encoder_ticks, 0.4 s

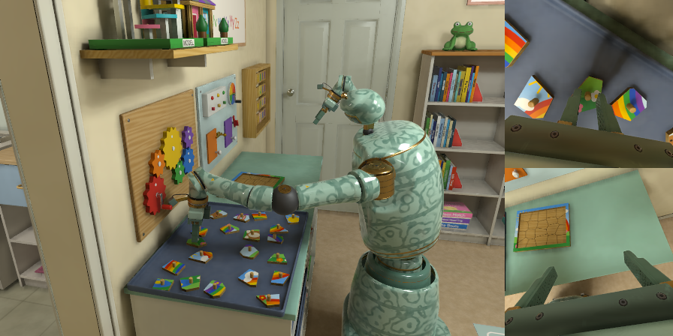R joints 100 95 -23 131 157 -132 88, 391 -397 298, 56 0 -83, 1 -100 0, 110. L joints 103 34 -71 47 107 -111 63, 729 370 37, 12 4 -99, 27 -96 -1, 25. Torso joints 129. Base. Camera 260 1377 686, 24 -91 -34, -97 -25 -1
3187,3134,1791,3534,3836,544,3051,110,3219,2430,1244,2584,3267,791,2762,25,129,0,0,2048

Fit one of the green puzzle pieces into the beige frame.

3187,3134,1792,3534,3836,543,3052,110,3208,2429,1245,2580,3256,806,2752,25,129,0,0,2048
